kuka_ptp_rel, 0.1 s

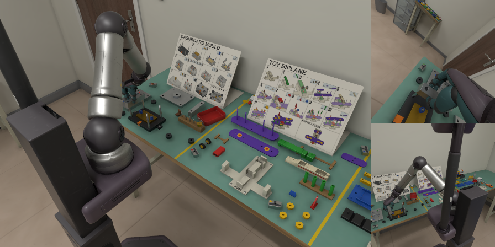R joints -39 51 -2 91 -108 -33 66, 433 419 108, 1 3 -100, -2 100 3, 18, tips 15 29 124, 23 63 125, 7 63 125, -10 42 56, -22 42 51. Torso joints 751. Base. Camera -234 -682 941, 53 57 -63, 69 -72 -8

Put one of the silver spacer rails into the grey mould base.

PTP_REL {A1 0.58, A2 1.77, A3 0.83, A4 -0.44, A5 1.34, A6 0.85, A7 -2.07}
GRIP(3.9)
